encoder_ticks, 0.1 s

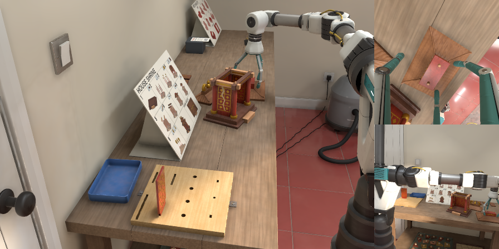R joints 125 88 -127 52 -85 84 -38, 399 -775 35, 0 0 -100, -100 -3 0, 133, tips 0 -102 197, 50 30 200, -51 30 200. Torso joints 289. Base. Camera 334 907 724, 20 -85 -49, -98 -22 -2
3467,3046,599,2640,1085,3008,1616,133,0,-102,197,50,30,200,-51,30,200,289,0,0,2048

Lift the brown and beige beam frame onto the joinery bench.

3470,3048,602,2645,1080,3011,1618,134,0,-102,197,50,30,200,-51,30,200,289,0,0,2048
